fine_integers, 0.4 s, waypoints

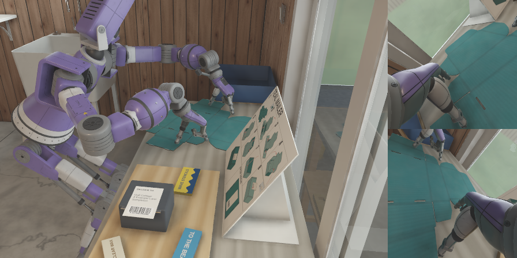R 530 -164 26, -10 -5 -99, 88 46 -11, 72, tips 15 -12 123, 15 106 124, 6 44 74, -10 40 66. L 628 143 26, -10 5 -99, -89 45 11, 72, tips 15 12 123, 15 -106 124, 6 -43 74, -10 -40 66. Base. Camera 650 -1244 646, -9 88 -47, 99 11 1
53012,-16370,2584,-15946,-26365,1399,7184,1511,-1229,12299,1525,10558,12373,591,4350,7440,-1016,4032,6580,62764,14291,2565,16183,-26219,-1407,7179,1515,1227,12300,1527,-10561,12373,606,-4343,7440,-1006,-4024,6570,0,0,0

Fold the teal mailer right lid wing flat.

53040,-16178,1051,-16001,-26444,1408,7146,1492,-1200,12307,1556,10565,12421,582,4309,7446,-1018,4032,6571,62652,14169,1043,16202,-26227,-1366,7141,1503,1199,12308,1555,-10566,12420,574,-4304,7447,-1008,-4024,6562,-4,2,0
